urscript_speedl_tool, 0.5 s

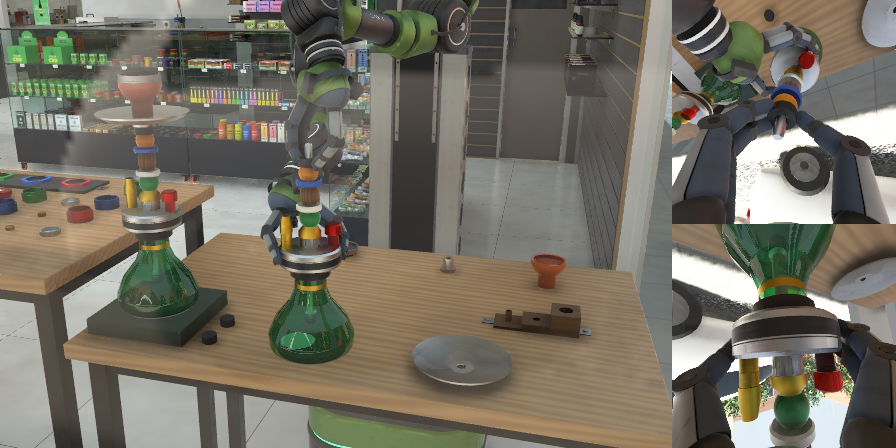R -47 401 1078, 25 62 -75, 95 0 31, 94, tips 0 -53 145, 12 58 146, -12 57 146. L -42 240 1078, -22 97 -2, 65 14 -74, 21, tips 0 19 144, 12 -19 146, -12 -18 146. Base. Camera 1277, 0 31 95, 100 0 0

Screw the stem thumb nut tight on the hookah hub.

speedl(in_tool([0.000, 0.000, 0.000, 0.00, 0.00, 0.00]), a=5) # right
rq_move(95) # right
set_thumb([0.000, 0.000, 0.000]) # right
set_index([0.000, 0.000, 0.000]) # right
set_middle([0.000, 0.000, 0.000]) # right
speedl(in_tool([-0.001, 0.001, 0.000, 0.08, 0.07, 0.45]), a=5) # left
rq_move(245) # left
set_thumb([0.000, 0.000, 0.000]) # left
set_index([0.000, 0.000, 0.000]) # left
set_middle([0.000, 0.000, 0.000]) # left
set_base([0.000, 0.000, 0.000])
